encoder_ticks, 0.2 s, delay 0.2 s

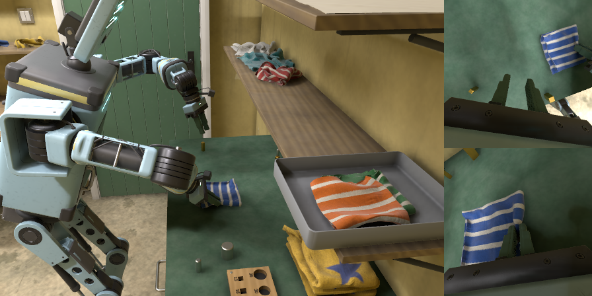R joints 105 21 -126 112 -164 66 129, 498 -64 819, 70 15 -70, 1 -98 -20, 8. L joints 111 57 -93 123 -104 70 37, 474 210 982, 31 -19 -93, -51 -86 0, 30. Torso joints 451. Base. Camera 401 -1119 1600, 10 88 -47, 99 -11 0
3245,2291,614,3321,183,2798,3511,8,3314,2700,995,3444,866,2848,2472,30,451,0,0,2048

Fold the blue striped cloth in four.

3250,2293,617,3326,189,2799,3507,4,3314,2700,995,3445,866,2848,2472,30,451,0,0,2048
